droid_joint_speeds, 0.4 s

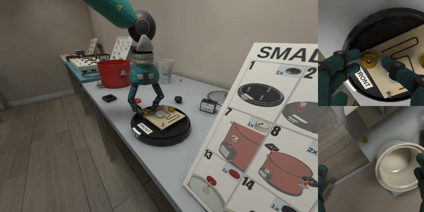R joints 102 90 -78 100 107 -94 -12, 440 -375 299, 0 0 -100, 71 71 0, 126, tips 0 -75 146, 12 74 147, -12 74 147. L joints 101 70 -115 101 -81 54 3, 456 306 60, -1 0 -100, 74 -67 0, 31, tips 0 24 146, 12 -23 147, -12 -24 147. Torso joints 474. Base. Head 36 29. Camera 182 53 272, 71 51 -48, 59 -81 0

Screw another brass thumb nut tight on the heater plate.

[0.01, 0.01, 0.01, 0.00, 0.00, -0.01, 0.00, 0.00, 0.000, 0.000, 0.000, 0.000, 0.000, 0.000, 0.000, 0.000, 0.000, 0.14, -0.02, -0.19, -0.01, 0.11, -0.10, 2.15, 0.76, 0.000, 0.000, 0.000, 0.000, 0.000, 0.000, 0.000, 0.000, 0.000, -0.002, 0.000, 0.000, 0.000, 0.00, 0.00]
